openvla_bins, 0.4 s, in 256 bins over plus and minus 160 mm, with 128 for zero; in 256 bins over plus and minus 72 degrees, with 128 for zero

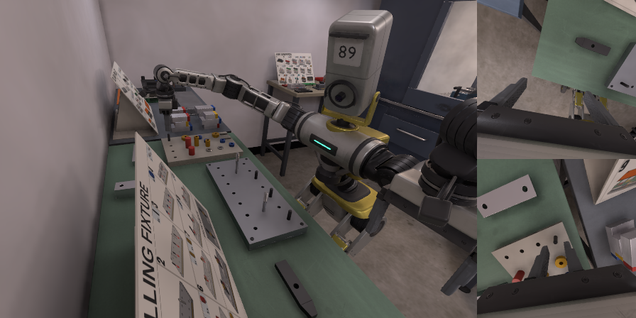R -293 -136 969, -6 86 50, -21 -50 84, 30. L 267 147 367, -6 87 50, -47 -47 75, 110. Base. Camera 449, 6 -86 -50

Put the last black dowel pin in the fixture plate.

126 150 140 128 128 128 41 128 128 128 128 128 128 255 128 128 128
